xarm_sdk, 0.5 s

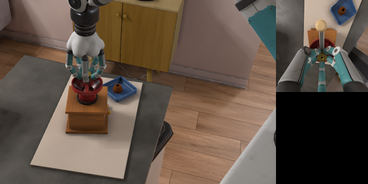R 684 51 202, 0 0 -100, -97 22 0, 24, tips 0 -19 147, 19 -7 147, 12 16 147, -12 17 147, -19 -6 146. Camera 68 660 868, 43 -63 -65, -78 -62 7
arm.set_servo_cartesian([684.3, 51.2, 202.3, 180.0, 0.0, -103.0])
arm.set_gripper_position(130)
arm.move_thumb(0.0, -19.5, 146.9)
arm.move_index(19.3, -6.5, 146.9)
arm.move_middle(12.2, 16.4, 146.8)
arm.move_ring(-11.8, 16.7, 147.0)
arm.move_little(-18.9, -6.2, 146.5)

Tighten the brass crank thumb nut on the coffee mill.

arm.set_servo_cartesian([683.9, 51.4, 199.6, 180.1, -0.1, -158.1])
arm.set_gripper_position(41)
arm.move_thumb(0.0, -9.7, 142.0)
arm.move_index(7.7, -1.5, 140.4)
arm.move_middle(4.2, 5.7, 140.0)
arm.move_ring(-4.1, 5.0, 140.1)
arm.move_little(-8.2, -3.3, 140.8)
